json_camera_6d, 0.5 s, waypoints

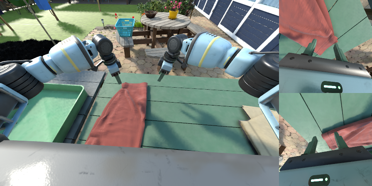R 129 -107 588, -21 56 80, -24 76 -60, 57. L -132 -88 569, 13 58 81, -42 -70 57, 58. Base. Head 3 52. Camera 1342, 0 -61 -79
{"right": {"position": [0.129, -0.107, 0.588], "rotation": [0.948, 0.316, 0.023, -0.240, 0.764, -0.599], "gripper": 0.057}, "left": {"position": [-0.132, -0.088, 0.569], "rotation": [-0.897, 0.415, -0.149, -0.421, -0.704, 0.572], "gripper": 0.058}, "base": [0.000, 0.000, 0.000], "head": [0.054, 0.909]}

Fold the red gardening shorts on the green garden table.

{"right": {"position": [0.095, -0.102, 0.610], "rotation": [0.954, 0.284, 0.100, -0.169, 0.779, -0.604], "gripper": 0.057}, "left": {"position": [-0.131, -0.097, 0.606], "rotation": [-0.975, 0.220, 0.033, -0.154, -0.774, 0.614], "gripper": 0.053}, "base": [0.000, 0.000, 0.000], "head": [0.053, 0.909]}
